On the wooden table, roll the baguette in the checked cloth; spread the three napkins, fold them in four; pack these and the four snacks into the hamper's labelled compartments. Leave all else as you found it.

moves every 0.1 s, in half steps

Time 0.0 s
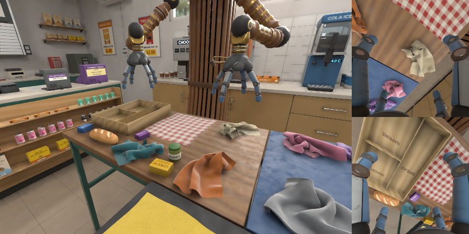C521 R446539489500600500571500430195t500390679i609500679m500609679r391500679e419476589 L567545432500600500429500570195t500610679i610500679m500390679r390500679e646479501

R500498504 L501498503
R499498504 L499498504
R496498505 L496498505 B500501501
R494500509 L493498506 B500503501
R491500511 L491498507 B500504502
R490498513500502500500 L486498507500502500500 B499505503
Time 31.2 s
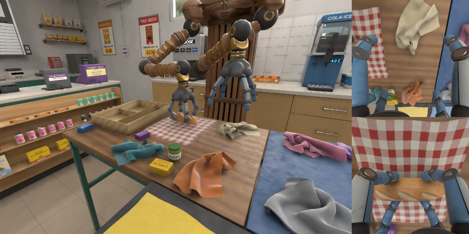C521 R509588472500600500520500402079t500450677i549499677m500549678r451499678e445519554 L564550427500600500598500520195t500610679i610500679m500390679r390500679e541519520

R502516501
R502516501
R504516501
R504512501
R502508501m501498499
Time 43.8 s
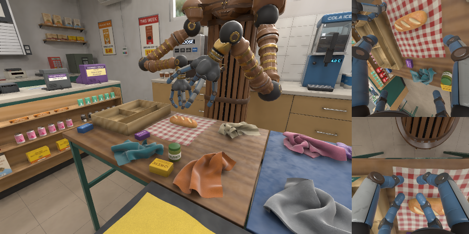C521 R507580509500600500520500402050t500465679i534500679m500535679r466500679e437515586 L516542431452584527587550500195t500610679i610500679m500390679r390500679e621546455

L506488479476494484500e515460441
L508486480474498485500e516460444
L511486483474498485500e513460447
L514486482473498487500e516460450
L515490480475498488500e517458453
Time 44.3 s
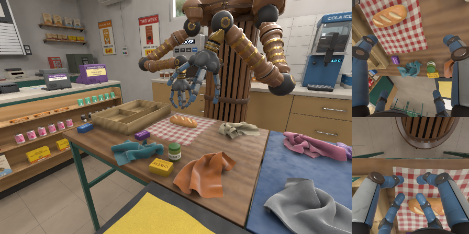C521 R507580510500600500520500402050t500465679i534500679m500535679r466500679e437515586 L519539424464593503593536492195t500610679i610500679m500390679r390500679e626536440

L516492481477498488500e518458455
L520494482477498488500e519458458
L523496486477498487500e518458460
L524498488479498487500e519458464
L522500494482498491500e520460467
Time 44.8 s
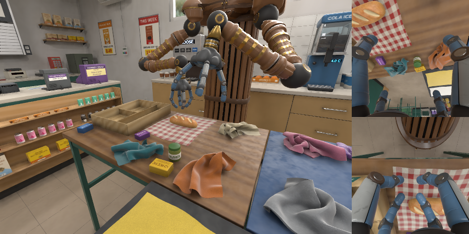C521 R507580509500600500520500402050t500465679i534500679m500535679r466500679e437515586 L524538419474595483596524488195t500610679i610500679m500390679r390500679e631524429

L523502503488496493500e521460470
L524508516494494493500e525460471
L525514529500494496500e526462474
L527518539503494497500e526466478
L528520548508494497500e525468480
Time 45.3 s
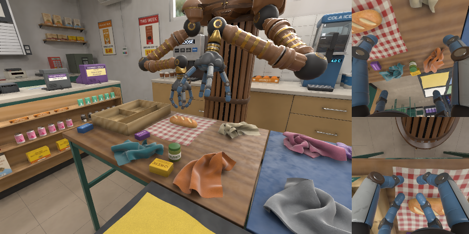C521 R507580509500600500520500402050t500465679i534500679m500535679r466500679e437515586 L531542425481595477598518492195t500610679i610500679m500390679r390500679e638514422

L531524551512492496500e524468484
L532524549513492494500e523472486
L535524546513492494500e522474487
L536524545513490494500e522474487
L536522545513492494500e521476491
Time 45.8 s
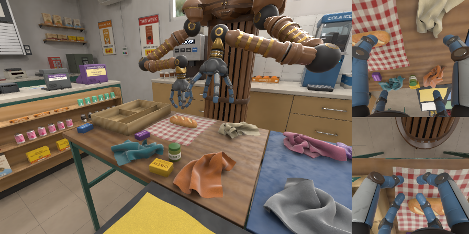C521 R507580509500600500520500402050t500465679i534500679m500535679r466500679e437515586 L540550438487598485599514503195t500610679i610500679m500390679r390500679e645506418

L537518541513492494500e520478493
L538518539511492494500e518480492
L536516534510492491500e512482492
L535514531509492493500e513482494
L532514528509492493500e513482494
